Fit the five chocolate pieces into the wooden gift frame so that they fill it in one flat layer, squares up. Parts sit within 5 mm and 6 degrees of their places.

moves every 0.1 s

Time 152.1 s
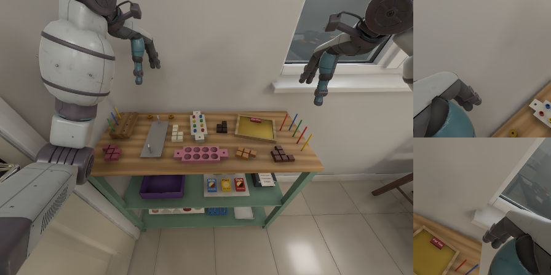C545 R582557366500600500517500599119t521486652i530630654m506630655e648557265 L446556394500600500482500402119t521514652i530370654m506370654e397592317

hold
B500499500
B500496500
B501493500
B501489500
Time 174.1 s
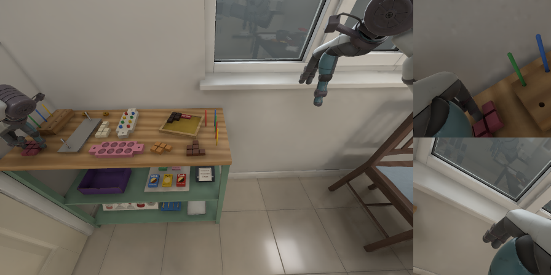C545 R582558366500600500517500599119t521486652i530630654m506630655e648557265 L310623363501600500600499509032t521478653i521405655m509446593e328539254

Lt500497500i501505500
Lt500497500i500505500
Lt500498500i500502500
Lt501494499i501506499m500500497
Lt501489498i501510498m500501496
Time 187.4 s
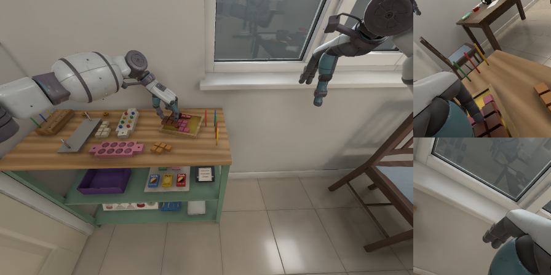C545 R582558366500600500517500599119t521486652i530630654m506630655e648557265 L454612398501600499402501522027t521475653i522411654m509445579e370550315

hold
hold
hold
hold
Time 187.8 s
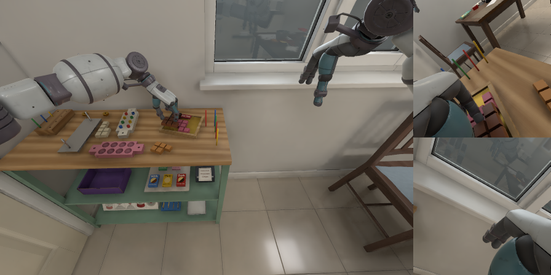C545 R582558366500600500517500599119t521486652i530630654m506630655e648557265 L453613399500600500402500522027t521475653i522411654m509445579e371550315

L498501501499500495500
L497501501497500491500
L496501501497500490500
L498500501497500492500
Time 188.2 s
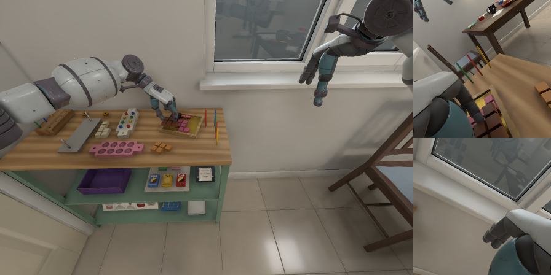C545 R582558366500600500517500599119t521486652i530630654m506630655e648557265 L453614399510599497403511522027t521475653i522411654m509445579e370553314

L499502500
L501503500
L501505500
L500506500
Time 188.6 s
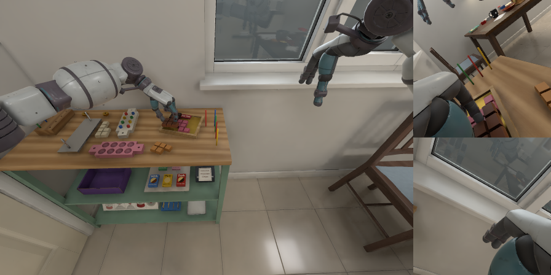C545 R582558366500600500517500599119t521486652i530630654m506630655e648557265 L453615399513599495403513521027t521475653i522411654m509445579e370555314

L500506500
L500505500
L500505500
L500505500
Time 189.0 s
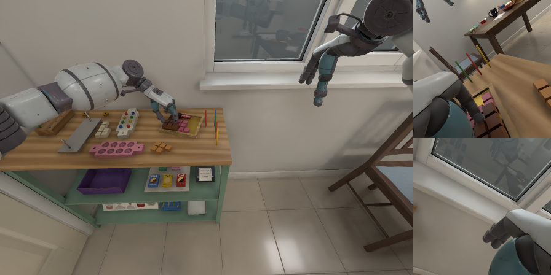C545 R582558366500600500517500599119t521486652i530630654m506630655e648557265 L453618399512599495403513521027t521475653i522411654m509445579e371556314

hold
L499501500
hold
hold
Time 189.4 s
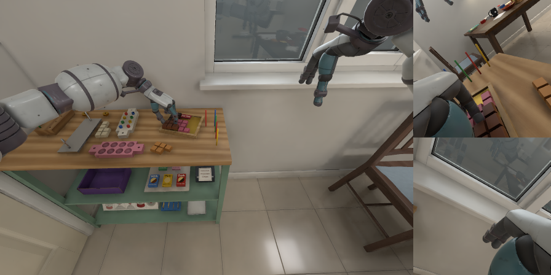C545 R582558366500600500517500599119t521486652i530630654m506630655e648557265 L453618399512599495403513521027t521475653i522411654m509445579e371557314

hold
L500499500t500491499i501509499m500499500
L500498500t500497500i500503500m500499500
L500494499501500502500t500501500i500499500m500501500e498492500
L501490499502500504500m500501500
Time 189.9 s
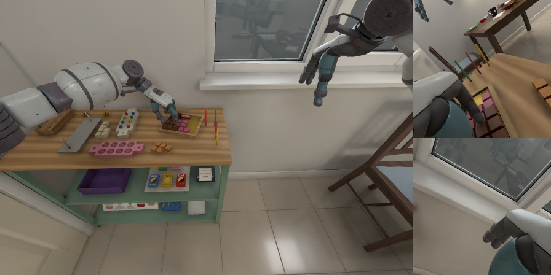C545 R582558366500600500517500599119t521486652i530630654m506630655e648557265 L453617399511599496403511522028t521476653i522410655m509445579e371556314

L501484499503499506500t500501500i500498500m500501501
L501484499503499508500t500505500i499494500m500501507
L501485500502500507500i499494500m500500507
L501490500501500505500t500504500m500500508
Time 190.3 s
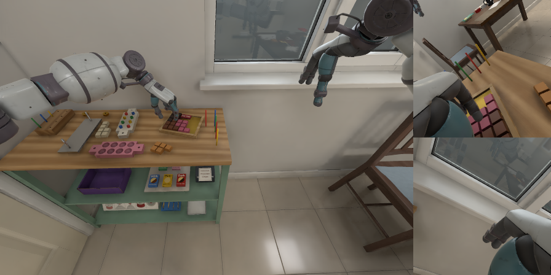C545 R582558366500600500517500599119t521486652i530630654m506630655e648557265 L453612399502600500402502521034t521479653i521405655m509446585e370551315

L501495500501500502500i500498500m500500507
Lm500500506
hold
hold
hold
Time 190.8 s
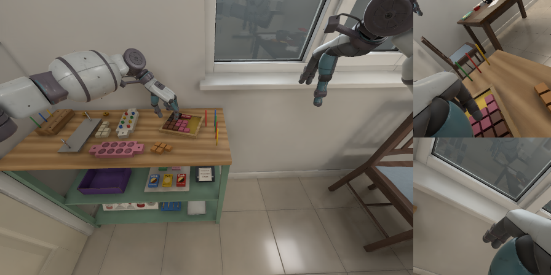C545 R582558366500600500517500599119t521486652i530630654m506630655e648557265 L453610399501600500402500521036t521481653i521403655m509446592e370550315

L500501492500501500500t500503500i500497500
L499501481500502500500t500507500i500493500
L498502468500504500500t500510500i500490500e481497485
L498501458500506500500t500511500i500489500e478496482
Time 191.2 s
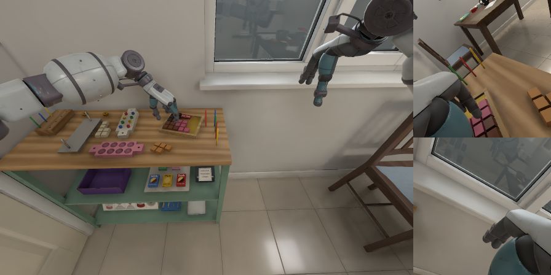C545 R582558366500600500517500599119t521486652i530630654m506630655e648557265 L452611392500600501403500524046t521487653i521397655m509446592e365549311

L498502450499508500500t500509500i500491500e475497477
L498503447499508500500e476498477
L498506451499507500500
L498507457499506500500
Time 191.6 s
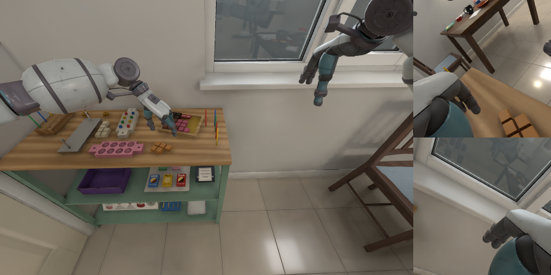C545 R582558366500600500517500599119t521486652i530630654m506630655e648557265 L452612372500600501406500534059t521496653i521388655m509446592e356548302

L498508470499504500500
L499508482499502500500
L500506492
hold
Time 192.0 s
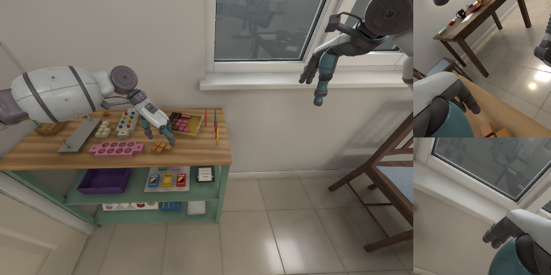C545 R582558366500600500517500599119t521486652i530630654m506630655e648557265 L451614363500600500407500537059t521496653i521388655m509446592e352549297

hold
hold
L499506500
L497512500
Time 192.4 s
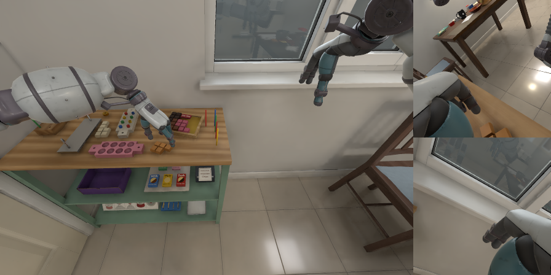C545 R582558366500600500517500599119t521486652i530630654m506630655e648557265 L451615363500600500407500537059t521496653i521388655m509446592e352549297

L497514500
L498511501
L500510500
L501509500e501500501
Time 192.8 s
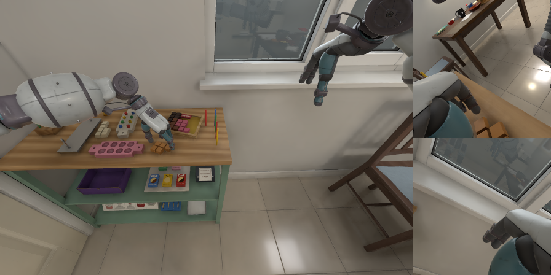C545 R582558366500600500517500599119t521486652i530630654m506630655e648557265 L450620363500600500407500537059t521496653i521388655m509446592e352551297

L501507500
L500505500
hold
hold
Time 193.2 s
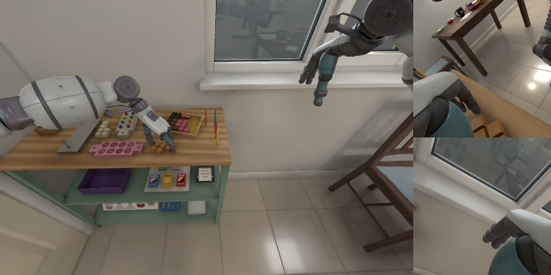C545 R582558366500600500517500599119t521486652i530630654m506630655e648557265 L450623363500600500407500537059t521496653i521388655m509446592e352552297

hold
Lt500496500i500502500
Lt500493500i500505500
hold
Lt500494500i500505500
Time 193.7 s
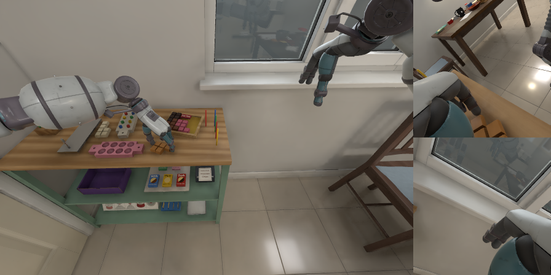C545 R582558366500600500517500599119t521486652i530630654m506630655e648557265 L450623363500600500407500537051t521491653i521392655m509446592e352551297

Lt500495500i500505500
Lt500500501i500505500
Lt500497500
Lt501491500i501507500m500500497
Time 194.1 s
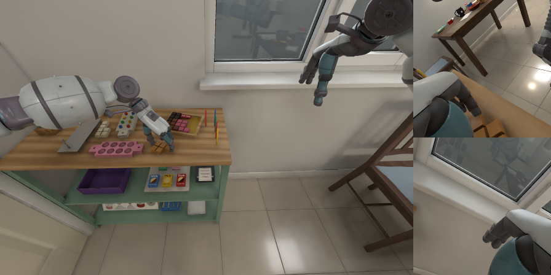C545 R582558366500600500517500599119t521486652i530630654m506630655e648557265 L450623363500600500407500537048t521489653i521395655m509446592e352551297

L500499501t501486499i501510500m500501496
L500492500m500500496
L501482501500501500500t500487499i501513500m500500496
L505470504500504500500m500500496
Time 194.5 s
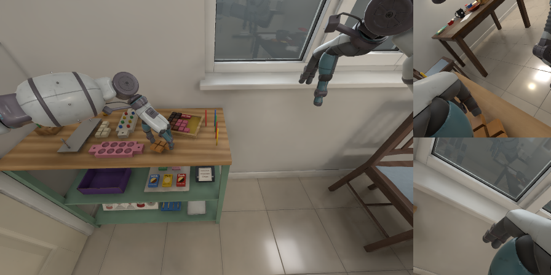C545 R582558366500600500517500599119t521486652i530630654m506630655e648557265 L451619363500600500407500538046t522487653i521395655m509446588e352551297

L510465510500510500500m500500496e514491517
L518471517500519500500m500500496e528493531
L523481521500528500500e541497541
L525492523499532501500m500500496e549501544
